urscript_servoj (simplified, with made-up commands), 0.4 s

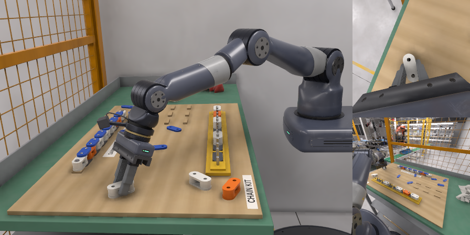R joints -42 80 19 -2 56 4, 636 520 30, 33 27 -91, 64 -77 0, 27. Torso joints 505. Base. Camera 398 1256 422, 13 -95 -29, -99 -12 -5
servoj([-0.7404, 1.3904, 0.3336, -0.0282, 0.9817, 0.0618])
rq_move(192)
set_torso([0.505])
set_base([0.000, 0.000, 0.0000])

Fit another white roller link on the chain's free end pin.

servoj([-0.7377, 1.2567, 0.4305, -0.0066, 1.0139, 0.0083])
rq_move(255)
set_base([0.000, 0.000, 0.0001])
